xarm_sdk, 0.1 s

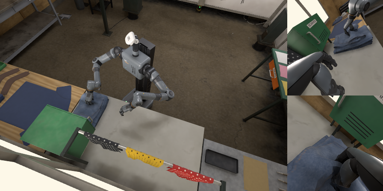R 631 -91 918, 1 0 -100, 91 41 1, 17, tips 8 27 123, 25 58 125, 6 62 126, -14 65 121. L 490 295 1042, -1 -1 -100, -82 57 0, 62, tips 17 -7 123, 27 -86 124, 6 -86 124, -16 -86 121. Base. Camera 849 749 2290, -41 -31 -86, -66 75 5
right.set_servo_cartesian([631.5, -90.9, 917.7, 179.6, 0.3, 114.1])
right.set_gripper_position(147)
right.move_thumb(7.7, 27.2, 123.5)
right.move_index(24.5, 58.5, 125.0)
right.move_middle(5.6, 62.1, 126.2)
right.move_ring(-14.2, 65.1, 120.8)
left.set_servo_cartesian([490.1, 294.7, 1041.8, 179.9, -0.7, -124.6])
left.set_gripper_position(552)
left.move_thumb(16.8, -7.3, 123.4)
left.move_index(27.1, -86.0, 124.3)
left.move_middle(5.6, -86.3, 124.0)
left.move_ring(-16.1, -86.2, 121.3)
base.move(0.0, 0.0, 0.0)

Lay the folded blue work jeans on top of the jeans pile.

right.set_servo_cartesian([630.9, -91.7, 912.6, 180.4, 0.0, 114.1])
right.set_gripper_position(13)
right.move_thumb(21.7, 73.1, 102.7)
right.move_index(22.6, 35.6, 114.2)
right.move_middle(5.6, 45.1, 118.2)
right.move_ring(-14.2, 60.4, 119.6)
left.set_servo_cartesian([491.6, 294.5, 1041.4, 179.8, -0.7, -124.6])
left.set_gripper_position(548)
left.move_thumb(17.0, -7.8, 123.5)
left.move_index(27.1, -85.4, 124.3)
left.move_middle(5.6, -85.7, 124.0)
left.move_ring(-16.0, -85.7, 121.0)
